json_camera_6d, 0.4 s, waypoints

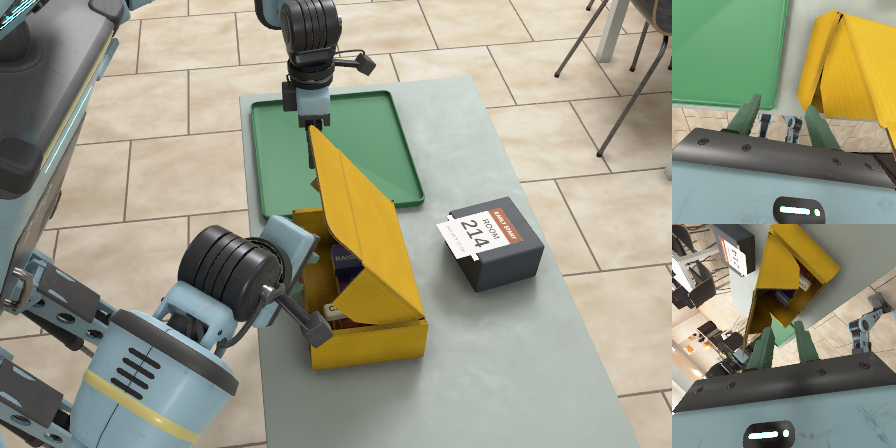R -42 55 862, 27 5 96, -49 87 9, 29. L -35 -122 1154, 1 77 64, 8 64 -77, 63. Base. Camera 916, 0 -69 -73
{"right": {"position": [-0.042, 0.055, 0.862], "rotation": [0.833, 0.491, -0.256, -0.485, 0.870, 0.089], "gripper": 0.029}, "left": {"position": [-0.035, -0.122, 1.154], "rotation": [0.997, -0.060, 0.052, 0.078, 0.639, -0.765], "gripper": 0.063}, "base": [0.000, 0.000, 0.000]}

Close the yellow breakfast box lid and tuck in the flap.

{"right": {"position": [-0.035, 0.025, 0.840], "rotation": [0.680, 0.733, 0.006, -0.704, 0.651, 0.286], "gripper": 0.029}, "left": {"position": [0.051, -0.118, 1.175], "rotation": [0.976, 0.208, -0.069, -0.136, 0.324, -0.936], "gripper": 0.077}, "base": [0.000, 0.000, 0.000]}
